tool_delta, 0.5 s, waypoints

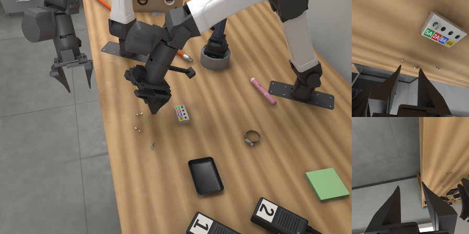R -260 590 647, 17 87 -46, 95 -3 30, 54. L -54 616 601, -42 88 -22, 45 -1 -90, 44. Camera 663, 2 74 67, 100 -2 0

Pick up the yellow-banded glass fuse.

R500500500500500500500 L496492510502499505500
